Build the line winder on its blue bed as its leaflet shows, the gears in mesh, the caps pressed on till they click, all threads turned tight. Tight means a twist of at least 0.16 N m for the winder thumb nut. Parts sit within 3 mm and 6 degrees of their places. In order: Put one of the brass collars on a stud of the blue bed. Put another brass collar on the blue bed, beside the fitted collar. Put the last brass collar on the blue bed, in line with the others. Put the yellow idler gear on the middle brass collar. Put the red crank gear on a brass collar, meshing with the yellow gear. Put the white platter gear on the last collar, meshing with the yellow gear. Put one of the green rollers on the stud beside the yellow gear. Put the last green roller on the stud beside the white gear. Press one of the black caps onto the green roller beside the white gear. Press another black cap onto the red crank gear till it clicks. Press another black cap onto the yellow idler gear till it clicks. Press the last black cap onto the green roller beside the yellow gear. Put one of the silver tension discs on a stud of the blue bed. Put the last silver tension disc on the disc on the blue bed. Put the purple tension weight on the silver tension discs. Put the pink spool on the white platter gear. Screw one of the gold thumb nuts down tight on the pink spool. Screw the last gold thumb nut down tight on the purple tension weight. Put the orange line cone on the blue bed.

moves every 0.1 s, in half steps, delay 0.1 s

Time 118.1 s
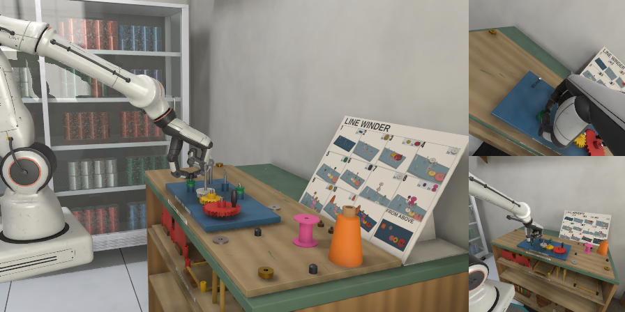C512 R469583551500600500593500538001t524551654i526581656m509564589r486561580l468560572e347481510

hold
hold
hold
hold
R500504500
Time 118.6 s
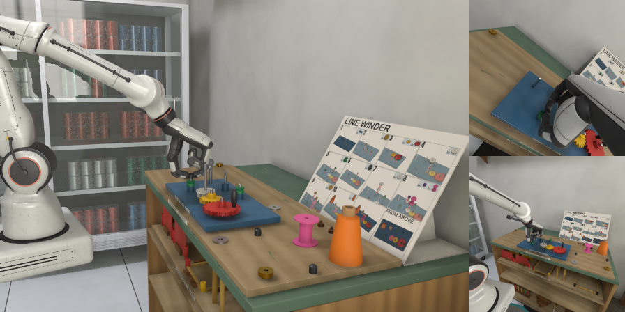C512 R469583551500600500593500538001t525550654i526581656m509564589r486561580l468560572e347481510

R500508500
R500510500
R501508498
R500512500t501511496i501490495
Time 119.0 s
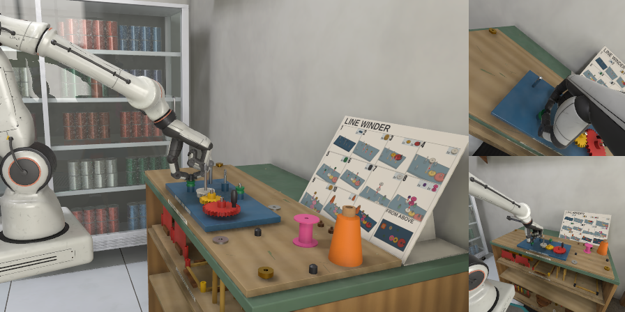C512 R469584551500600500593500538001t525550654i526581656m509564589r486561580l468560572e348480510

R500514500t502513495i502489494
Rt502514495i502488494
hold
R500506500
R500502500
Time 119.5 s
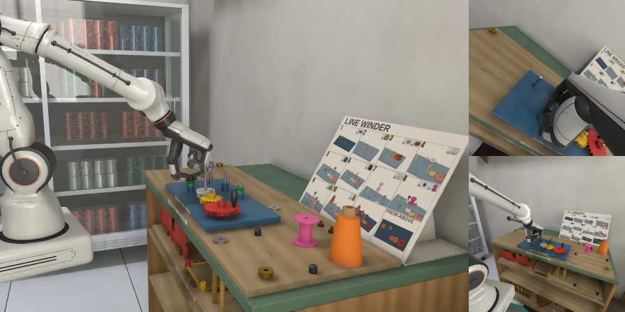C512 R469584551501600500593499538001t524550653i526581655m509564589r486561580l468560572e348480510

R500498500
R500496500
R500492500
R500490500
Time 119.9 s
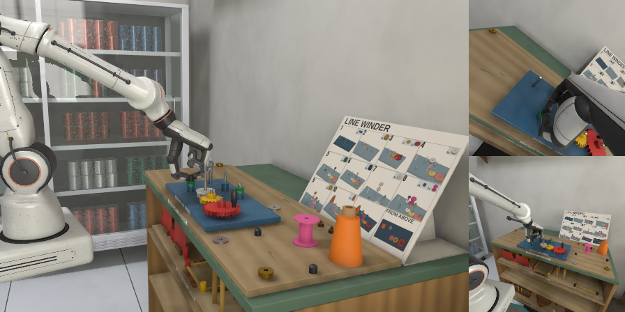C512 R469584551500600500593500538001t524550654i526581655m509564589r486561580l468560572e348481510

hold
hold
Rt502511495i502490495
R500496500t501504498i501497498
R500498500t500499500i500501500
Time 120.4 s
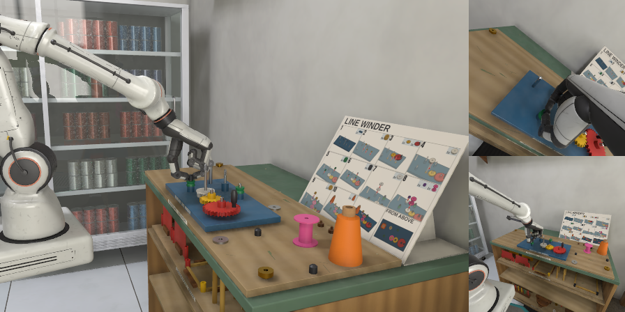C512 R469583551500600500593500538002t524550655i526582656m509564589r486561580l468560572e347481510

R500496500t500499500
R501480498t500499500i499502500
R501462498t500498499
R506446491t500495499i499505500m500499503r500499502l500499502
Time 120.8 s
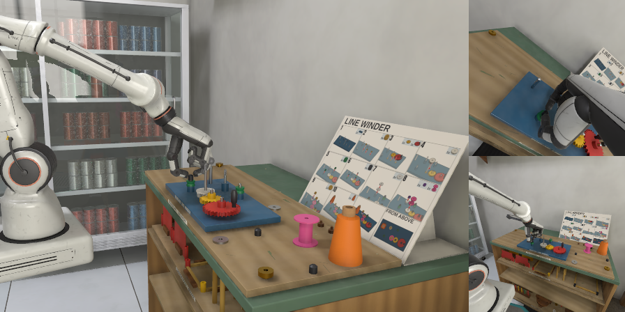C512 R469579551501600500593499538005t524548655i525584656m509564589r486561580l468560572e346481509

R513438479499502502500t500494500i499507500m500499508r500500505l500500504
R526438457499508502500t500496500m500499508r500497508l501498505
R541448435500512500500m500500509r500499504l502497508
R552466419500512500500i500501500m500499508r500496506l502497505
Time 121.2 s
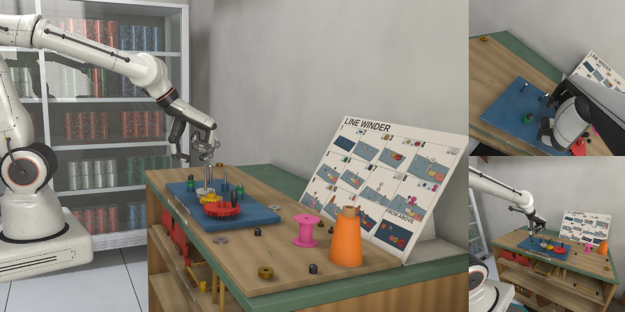C512 R475566542501600500594499533013t524542655i525591656m509563598r486559587l469557579e345481512

R556480413499514502500m500500503r500497505l501498504
R558494409499514502500m500500503r500498504l500500503
R559504407498514499500m500500503r500500502
R559512405498516499500r500501502l500500502
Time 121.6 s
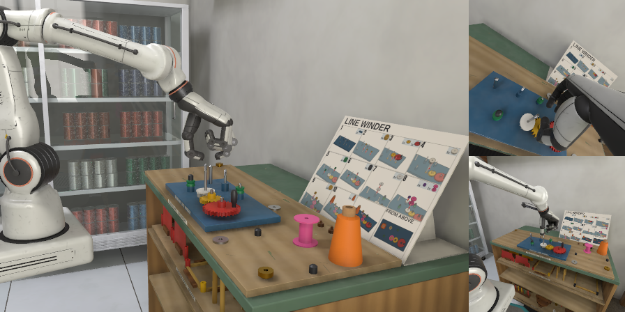C512 R487564523500600501597500523014t524542655i525591656m509562604r486556592l469556584e355479516

R558518409498516499500
R558524409498516499500
R555530410496516499500
R554534414496514499500
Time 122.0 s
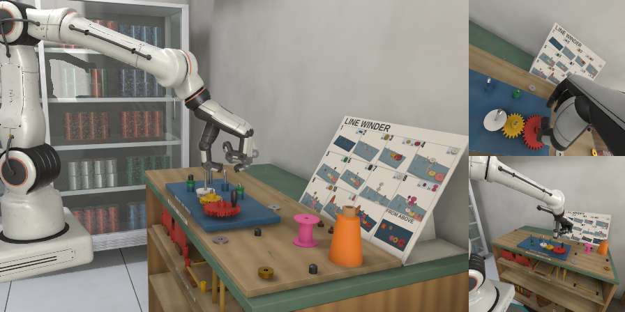C512 R500569503499600501599501512014t524542655i525591656m509562605r486557593l469555585e370478514

R553540416497514497500
R552548419497514497500
R543554429499512497500
R536558441498510499500
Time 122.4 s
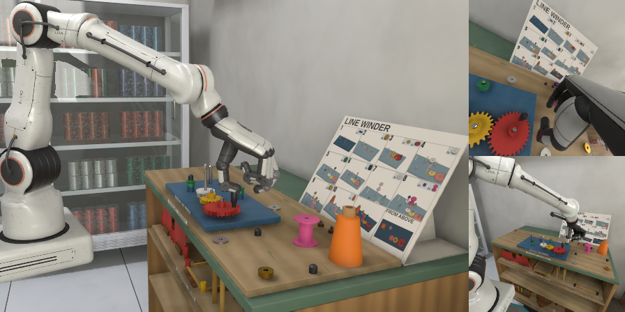C512 R511578486499600501600501503014t524542655i525591656m509562605r486557593l469555585e385480509

R526556457496508499500
R515546478
R506536490
R501520498499502497500
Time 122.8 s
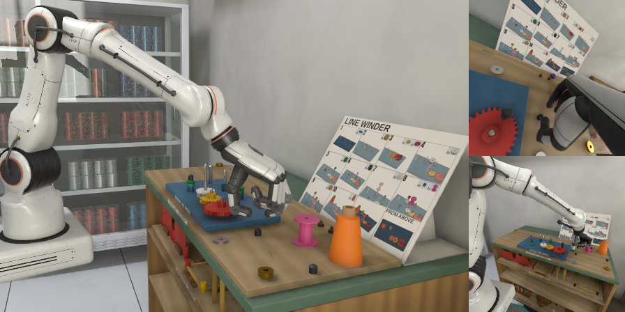C512 R515588479499600500600501499014t524542655i525591656m509562605r486557593l469555585e393482506

hold
R497500501
hold
hold
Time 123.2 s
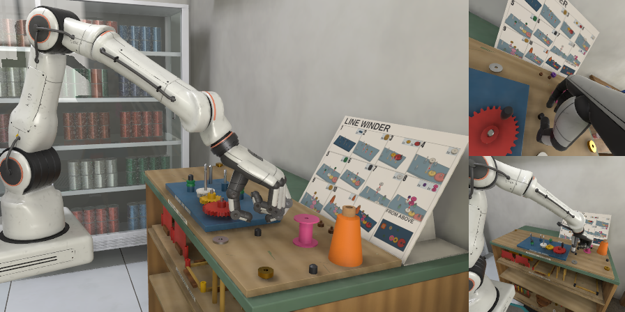C512 R515589479500600500600500499014t524542655i525591656m509562605r486557593l469555585e393482506

R500508500
R500520500
R498528499
R498528499
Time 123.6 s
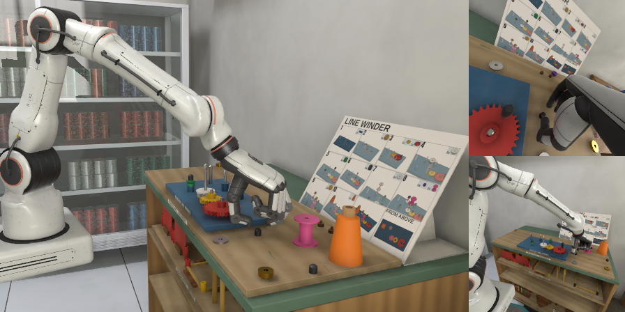C512 R515593479500600500600500499014t524542655i525591656m509562605r486557593l469555585e394483505

R500524500
R497518501
R497510501
hold
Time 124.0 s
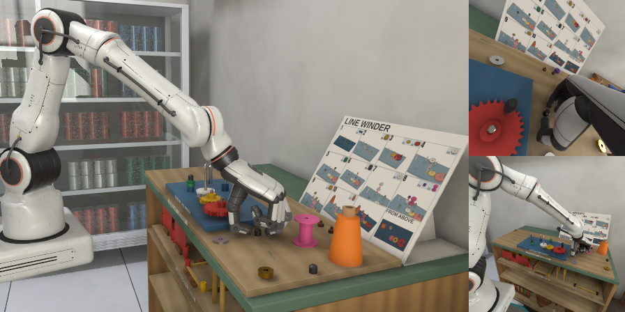C512 R515597479500600500600500499013t524542655i525591656m509562605r486557593l469555585e397484505

hold
Rt500506500i500495501
Rt500511500i501490501
Rt500502499i500499500m500500499l501500499
Rt501503498i501498498m500500496r500501497l501501497
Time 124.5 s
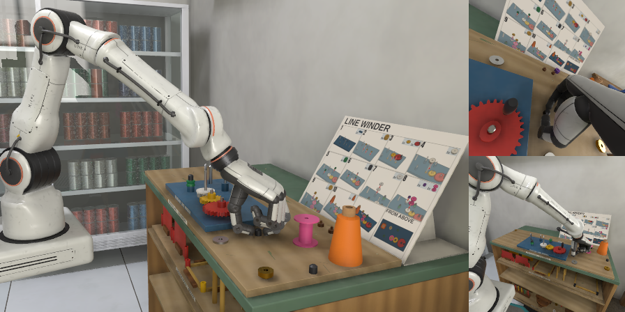C512 R515597479500600500600500499003t524549655i525585657m509562605r486557593l470555585e397484505

Rt501504497i501496497m500499495r500500496l501501496
Rm500500495r500500496l501501496
Rt500503499i500497499m500500495r500500496l501501496
Rt500503499i500497499m500500496r500500496
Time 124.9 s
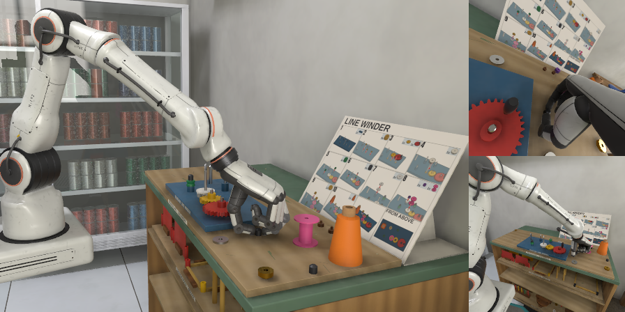C512 R515598479500600500600500499001t525551653i526584655m509562599r486557589l470557580e397484504

R499490502m500500496r500501496l500500497
R497476503500502500500t500504499i500496499m500500496r499501496l500500497
R493460508500508500500i501496499m500500496r499501496l500501497
R483448515500518500500m500500496r500501496l500501497
